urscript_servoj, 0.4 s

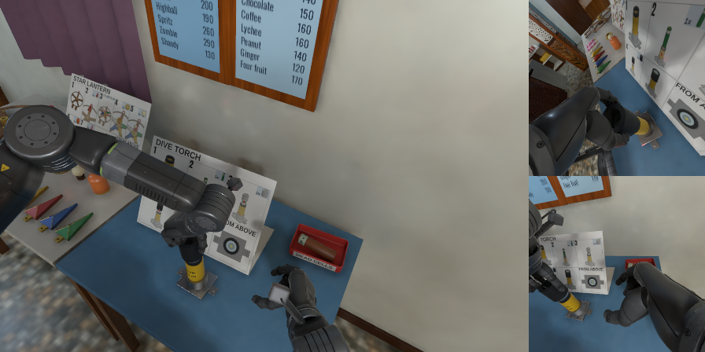R joints 35 64 -20 132 68 -58 72, 440 -172 232, 6 71 -71, 100 -8 0, 36, tips 15 11 124, 15 82 126, 7 43 74, -10 40 66, -21 40 59. L joints 121 4 -117 89 108 -100 164, 460 52 188, 0 -7 -100, 0 -100 7, 51, tips 14 -13 124, 23 -79 126, 7 -80 126, -10 -43 56, -22 -42 51. Torso joints 221. Base. Camera 149 -278 819, 67 32 -67, 49 -87 7
servoj([0.6172, 1.1191, -0.3522, 2.3046, 1.1829, -1.0208, 1.2608]) # right
rq_move(159) # right
set_thumb([0.015, 0.011, 0.124]) # right
set_index([0.015, 0.082, 0.126]) # right
set_middle([0.007, 0.043, 0.074]) # right
set_ring([-0.010, 0.040, 0.066]) # right
set_little([-0.021, 0.040, 0.059]) # right
servoj([2.1128, 0.0744, -2.0403, 1.5471, 1.8828, -1.7403, 2.8622]) # left
rq_move(120) # left
set_thumb([0.014, -0.013, 0.124]) # left
set_index([0.023, -0.079, 0.126]) # left
set_middle([0.007, -0.080, 0.126]) # left
set_ring([-0.010, -0.043, 0.056]) # left
set_little([-0.022, -0.042, 0.051]) # left
set_torso([0.221])
set_base([0.000, 0.000, 0.0000])

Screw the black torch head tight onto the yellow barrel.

set_index([0.016, 0.082, 0.126]) # right
servoj([2.0944, 0.0756, -2.0502, 1.5552, 1.8679, -1.7244, 2.8735]) # left
rq_move(160) # left
set_thumb([0.017, -0.036, 0.120]) # left
set_index([0.022, -0.068, 0.124]) # left
set_middle([0.006, -0.068, 0.123]) # left
set_ring([-0.010, -0.042, 0.056]) # left
